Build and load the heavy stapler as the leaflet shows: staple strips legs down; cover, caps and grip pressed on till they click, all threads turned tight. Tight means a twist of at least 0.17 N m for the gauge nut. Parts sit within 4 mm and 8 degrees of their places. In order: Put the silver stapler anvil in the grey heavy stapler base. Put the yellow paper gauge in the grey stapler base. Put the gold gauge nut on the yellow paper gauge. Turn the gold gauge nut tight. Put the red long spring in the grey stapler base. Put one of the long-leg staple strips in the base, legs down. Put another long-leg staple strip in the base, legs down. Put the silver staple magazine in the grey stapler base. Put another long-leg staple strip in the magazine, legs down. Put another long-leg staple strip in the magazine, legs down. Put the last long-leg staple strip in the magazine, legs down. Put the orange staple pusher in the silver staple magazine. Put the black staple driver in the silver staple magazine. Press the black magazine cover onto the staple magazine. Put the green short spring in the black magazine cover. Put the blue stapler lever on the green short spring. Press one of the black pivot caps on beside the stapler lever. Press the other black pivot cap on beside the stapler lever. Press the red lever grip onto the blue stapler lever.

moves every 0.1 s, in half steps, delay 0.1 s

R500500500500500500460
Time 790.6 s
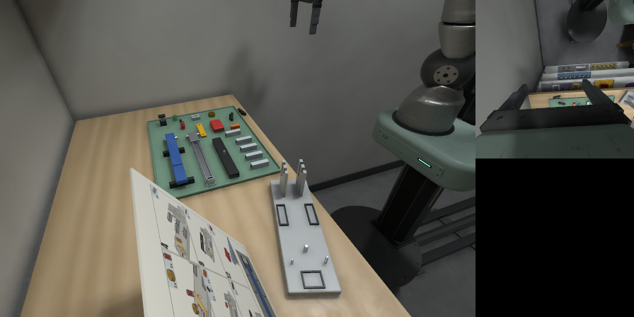C538 R553550485500600500534500406110e623469433

R486508496500500500460
R466518489500500500460
R439532482500500500472
R415546477500498500500
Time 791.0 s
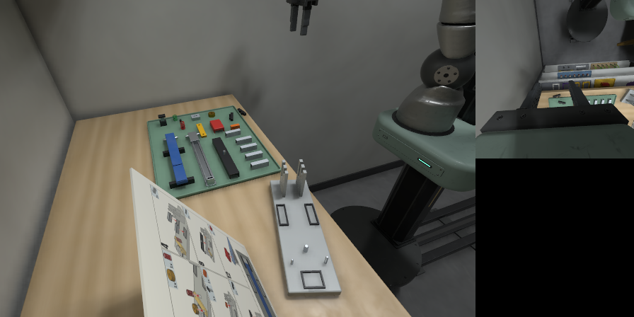C538 R548553484500600500534500406043e621469434

R402554473
R399554472
R401554471
R399556472501498502500
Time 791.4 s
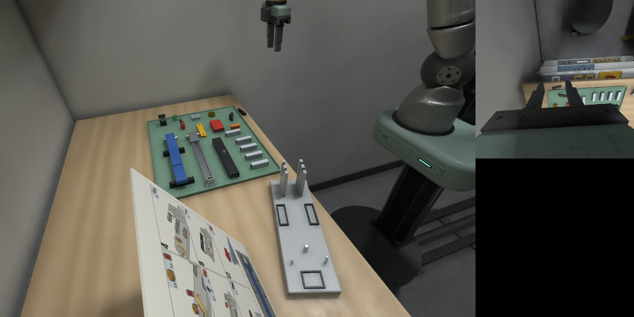C538 R527564478501600500535500406042e605475440

R398556470
R399554472
R399554472
R399556472500498500500
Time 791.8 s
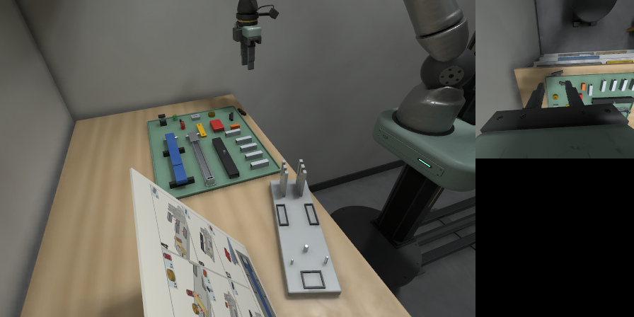C538 R505576472501600500536500407042e587485443

R401554471
R399554472499498503500
R399554472
R399556472
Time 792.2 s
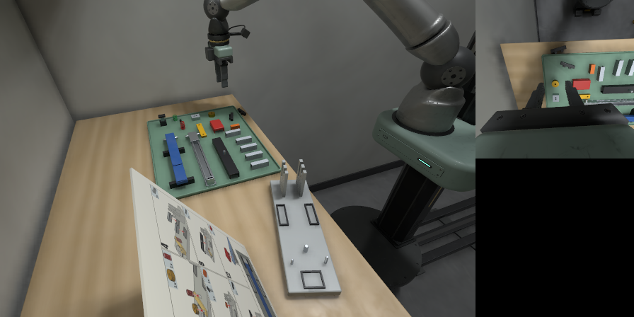C538 R482589465500600500537499407042e568502444

R405554474
R414550478501498502500
R438540484
R462530489
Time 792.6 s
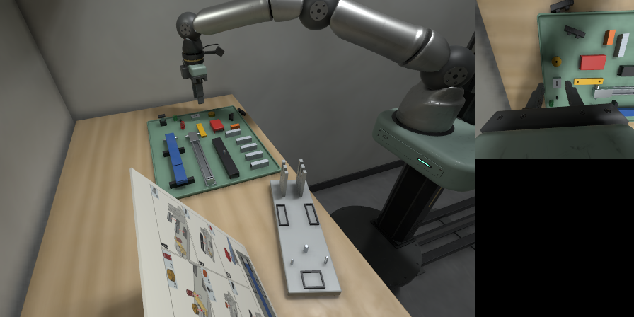C538 R463600460500600500538500408042e552528442

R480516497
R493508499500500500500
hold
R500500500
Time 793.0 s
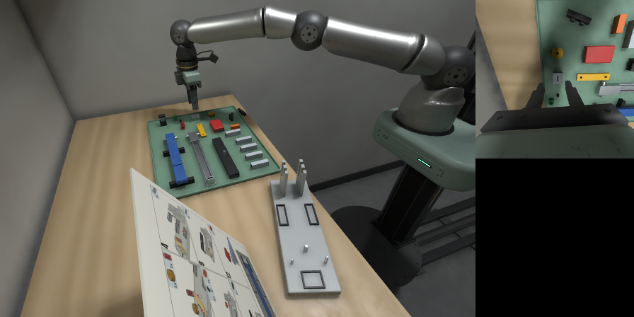C538 R459603459500600500538500408042e548541441

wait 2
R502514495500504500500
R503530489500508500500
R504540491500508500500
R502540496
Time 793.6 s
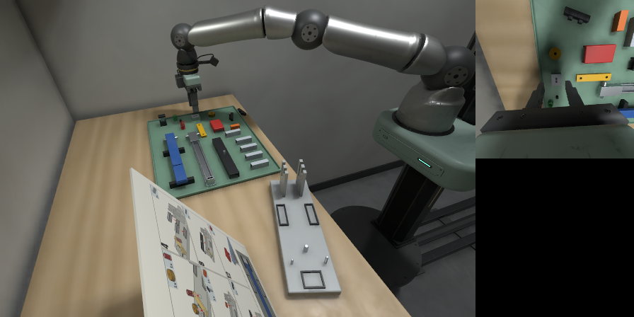C538 R459607458500600500536500407042e548540441

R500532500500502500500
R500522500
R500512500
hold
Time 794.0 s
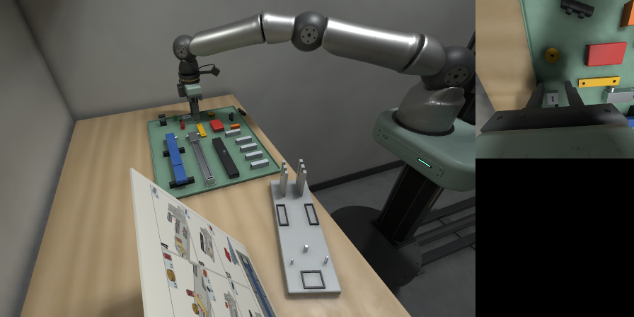C538 R460614457500600500533500406042e547541441

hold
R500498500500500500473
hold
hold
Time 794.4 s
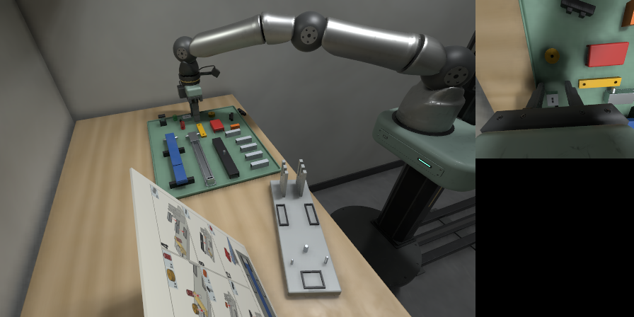C538 R460614457500600500533500406027e547542441

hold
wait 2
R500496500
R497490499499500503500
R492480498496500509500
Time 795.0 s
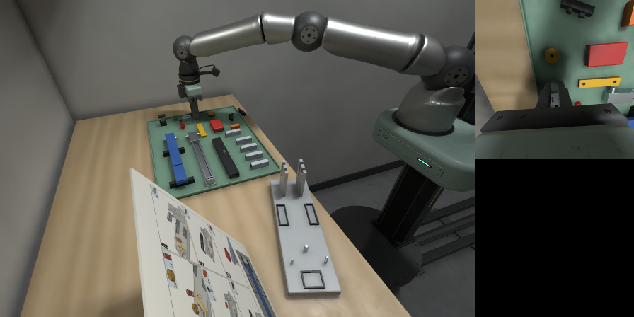C538 R460613457500600500533500406015e547541441

R486474499495500516516
R474474499494502522500
R468480495491502524500
R473492497494500517500
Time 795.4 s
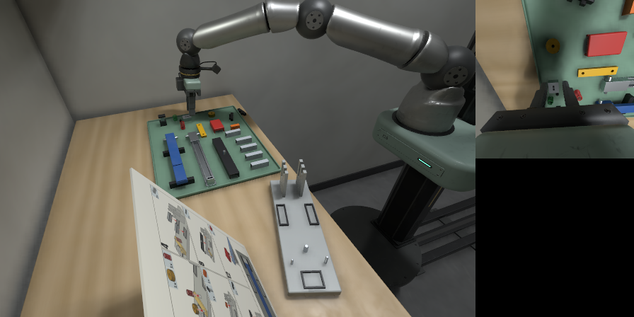C538 R455608457487599496533500405031e550534442

R483500498496500509500
R492506498498500504500
hold
hold
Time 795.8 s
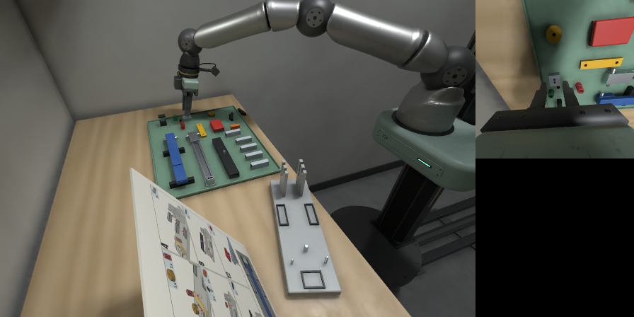C538 R452608457480598493533500405031e550533444

hold
hold
R500514500
R500528500
R500528500
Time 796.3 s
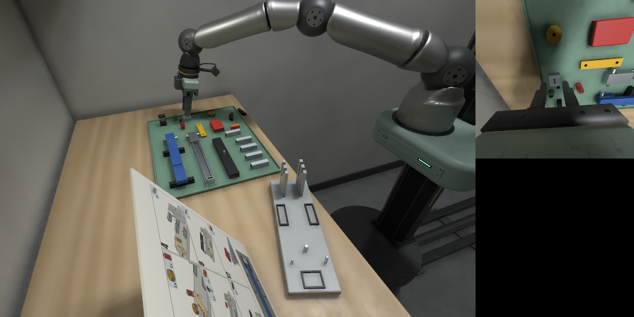C538 R452609457480598493533500405031e550533444

R500518500
R500510500
hold
hold
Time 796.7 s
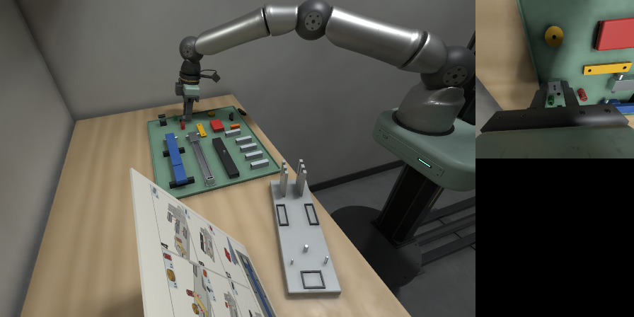C538 R452614457480598493533500405031e550535444

R500500500500500500484
hold
hold
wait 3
R500488500
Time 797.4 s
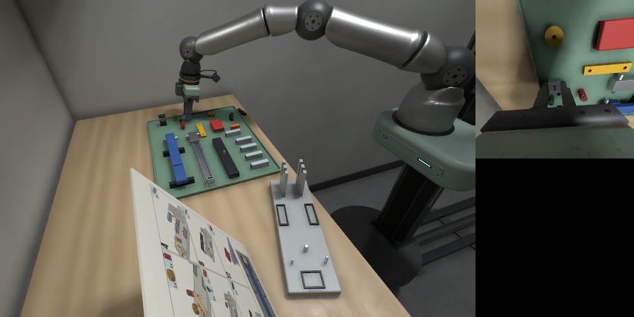C538 R452614457480598493533500405023e550535444

R501474497
R510454481500502500500
R520444459500504500500
R537456428500506500500
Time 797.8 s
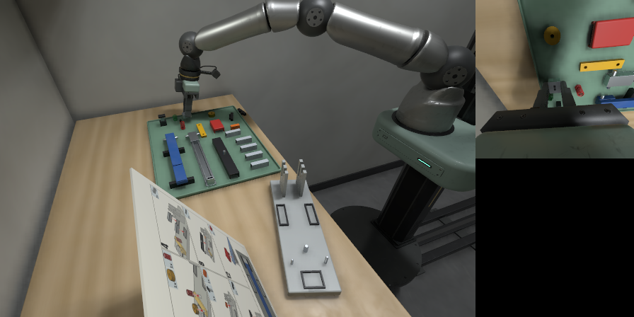C538 R453609455480598493532500405023e551530443

R551482404500506500500
R558494391502506499500
R558498391502506499500
R558500391499506498500
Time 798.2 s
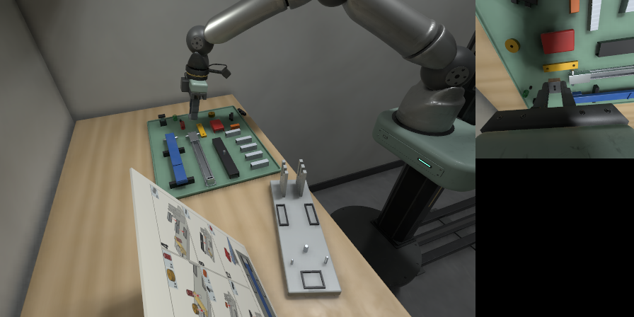C538 R463603435480598495528500404023e559512433

R557500389499508498500
R557500389500508500500
R558500391500506500500
R556500392500506500500
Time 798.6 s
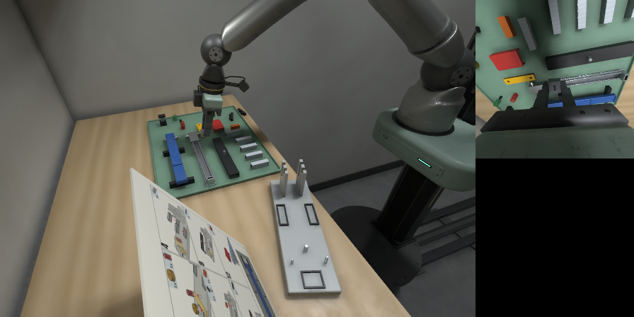C538 R475603411479598496522501402023e566501419

R555500390499506498500
R557500389499506498500
R558500391500506500500
R558498391500506500500
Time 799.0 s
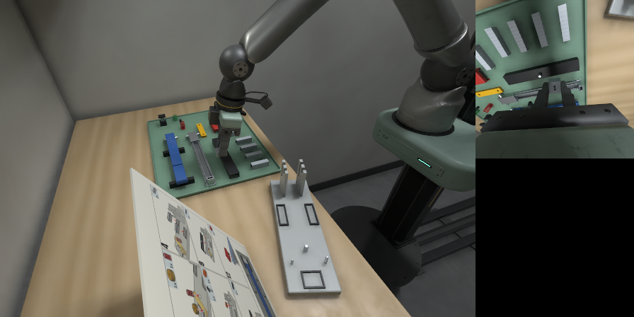C538 R488603387480598496518500402023e573495406

R557500389500506500500
R555500390500506500500
R557500389500506500500
R556500392500508500500
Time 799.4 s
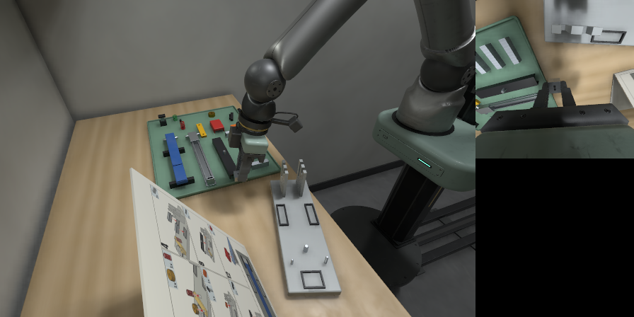C538 R502603359479598498512500401023e582493389

R556500392499508498500
R558500391500506500500
R557500389500506500500
R557500389500506500500
